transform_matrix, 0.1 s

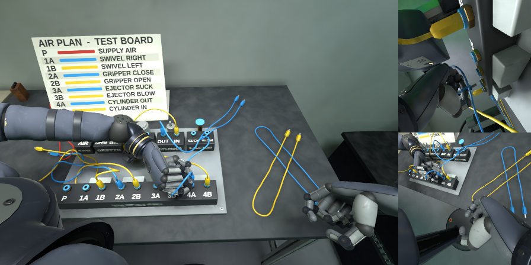R 297 -112 154, -76 34 -55, 64 56 -53, 13, tips 17 27 107, 18 67 107, 6 43 75, -10 40 66, -21 39 59. L 324 146 91, 45 -84 -31, 88 47 0, 1, tips 18 -35 106, 18 -56 109, 6 -45 62, -10 -43 56, -22 -42 50. Base. Head 26 49. Camera 121 34 526, 59 29 -75, 44 -90 0
right matrix: -0.131 0.636 -0.760 0.297 0.757 0.559 0.338 -0.112 0.640 -0.531 -0.555 0.154; gripper: 0.013; thumb: 0.017 0.027 0.107; index: 0.018 0.067 0.107; middle: 0.006 0.043 0.075; ring: -0.010 0.040 0.066; little: -0.021 0.039 0.059
left matrix: -0.145 0.881 0.450 0.324 0.269 0.473 -0.839 0.146 -0.952 -0.001 -0.306 0.091; gripper: 0.001; thumb: 0.018 -0.035 0.106; index: 0.018 -0.056 0.109; middle: 0.006 -0.045 0.062; ring: -0.010 -0.043 0.056; little: -0.022 -0.042 0.050
base: 0.000 0.000 0.000
head: 0.452 0.852

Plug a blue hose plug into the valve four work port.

right matrix: -0.131 0.636 -0.760 0.297 0.757 0.559 0.338 -0.113 0.640 -0.531 -0.555 0.154; little: -0.021 0.039 0.060
left matrix: -0.141 0.881 0.451 0.325 0.280 0.473 -0.836 0.146 -0.949 0.008 -0.314 0.088; gripper: 0.000; thumb: 0.018 -0.045 0.101; index: 0.020 -0.046 0.103; middle: 0.006 -0.045 0.063; ring: -0.010 -0.044 0.055; little: -0.021 -0.042 0.051
